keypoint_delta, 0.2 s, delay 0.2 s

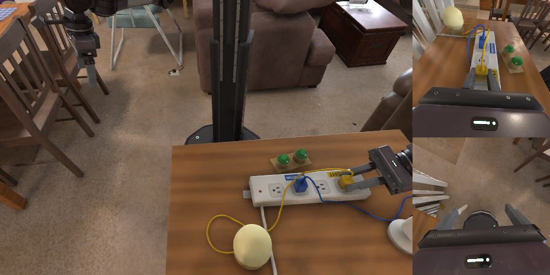R -376 396 596, -21 97 -14, -56 0 83, 110. L 348 565 307, -87 48 -5, -6 0 100, 25. Base. Camera 1382, -4 77 64, 100 5 0

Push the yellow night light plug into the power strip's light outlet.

R501500499 L502497498501501474498501524 B500500500
